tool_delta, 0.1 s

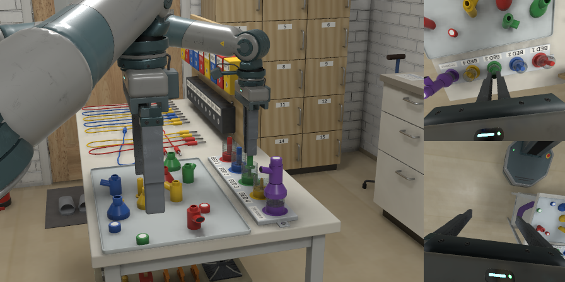R -92 289 693, 0 100 0, -23 0 97, 128. L 90 440 1267, 0 100 0, -23 0 97, 13. Base. Camera 540, 0 31 95, 100 1 0

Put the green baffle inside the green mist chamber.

R500500500500500500500 L500499516500499500487 B500500500
